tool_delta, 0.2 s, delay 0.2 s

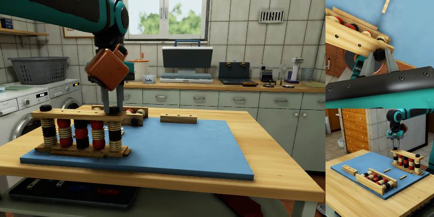R -133 145 537, 0 100 0, 87 0 50, 26. Camera 1180, 0 26 96, 100 0 0

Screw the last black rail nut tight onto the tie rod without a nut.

R500500499500500558474
